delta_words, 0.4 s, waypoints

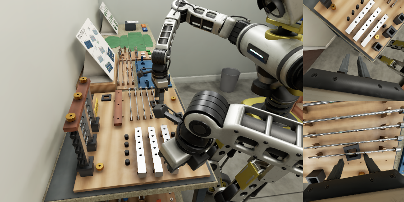R 33 521 769, 0 100 0, -25 0 97, 60. L 59 399 306, -14 95 27, 83 -4 56, 24. Base. Camera 1419, 0 57 82, 100 1 0

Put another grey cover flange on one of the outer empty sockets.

R down 17 tipaway 0 L right 0
